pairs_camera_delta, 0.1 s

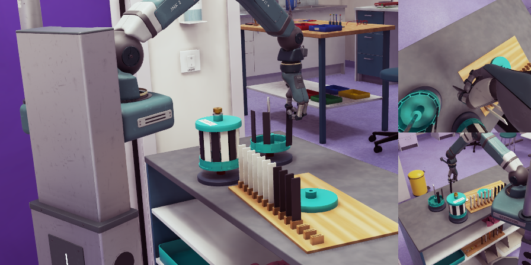R 275 -63 1883, -30 67 68, 49 72 -49, 0, tips 19 48 120, 22 56 98, 4 59 103. Base. Camera 628, -6 -97 -25

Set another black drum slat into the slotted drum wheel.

position x=-1 y=-15 z=+56 rotation rx=+0.5 ry=-0.4 rz=-0.3 thumb thumb_x=+1 thumb_y=+6 thumb_z=-3 index index_x=+0 index_y=-1 index_z=+0 middle middle_x=+0 middle_y=-1 middle_z=+0 | base forward=+0 left=+0 turn_left=+0.0
